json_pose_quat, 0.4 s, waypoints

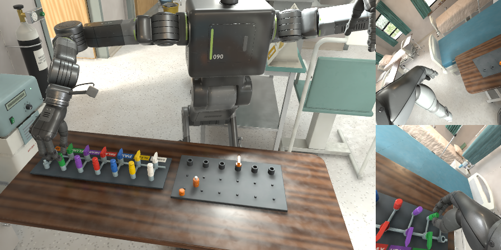R 393 -537 938, 0 0 -100, 90 -44 0, 10, tips 15 33 124, 24 58 125, 6 58 125, -10 43 56, -22 42 51. L 352 267 1226, 0 0 -100, -100 0 0, 96, tips 15 12 123, 21 -106 124, 4 -106 125, -13 -107 122, -28 -104 102. Base. Camera 1052 -239 1476, -82 8 -57, 9 100 0
{"right": {"position": [0.393, -0.537, 0.938], "rotation": [0.001, -0.850, -0.527, -0.001], "gripper": 0.010, "thumb": [0.015, 0.033, 0.124], "index": [0.024, 0.058, 0.125], "middle": [0.006, 0.058, 0.125], "ring": [-0.010, 0.043, 0.056], "little": [-0.022, 0.042, 0.051]}, "left": {"position": [0.352, 0.267, 1.226], "rotation": [0.000, -0.708, 0.707, 0.001], "gripper": 0.096, "thumb": [0.015, 0.012, 0.123], "index": [0.021, -0.106, 0.124], "middle": [0.004, -0.106, 0.125], "ring": [-0.013, -0.107, 0.122], "little": [-0.028, -0.104, 0.102]}, "base": [0.000, 0.000, 0.000]}

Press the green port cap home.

{"right": {"position": [0.406, -0.544, 0.956], "gripper": 0.033, "thumb": [0.015, 0.023, 0.124], "index": [0.024, 0.071, 0.125], "middle": [0.006, 0.071, 0.125], "ring": [-0.010, 0.041, 0.062], "little": [-0.021, 0.039, 0.056]}, "left": {"position": [0.353, 0.267, 1.226], "rotation": [0.000, -0.708, 0.707, 0.000]}}
